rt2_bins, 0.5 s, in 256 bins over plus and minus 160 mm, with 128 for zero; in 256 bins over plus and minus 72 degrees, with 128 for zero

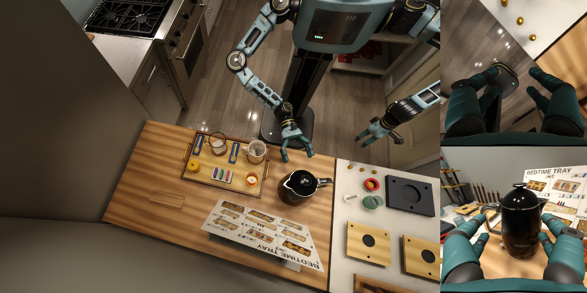R 613 -35 192, 90 42 -14, 42 -91 -7, 89, tips 18 -53 131, 19 52 132, -19 52 132, -19 -52 131. L 445 257 141, 6 -6 -100, 69 -72 8, 47, tips 19 32 130, 19 -31 131, -19 -31 131, -19 31 131. Base. Camera 969 -211 1035, -36 -18 -92, -25 96 -9

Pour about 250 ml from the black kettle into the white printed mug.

0 129 126 127 126 126 127 46 128 125 128 128 130 128 128 131 128 128 125 128 128 128 128 128 128 128 148 128 128 128 128 128 128 128 128 128 128 128 128 128 128 128
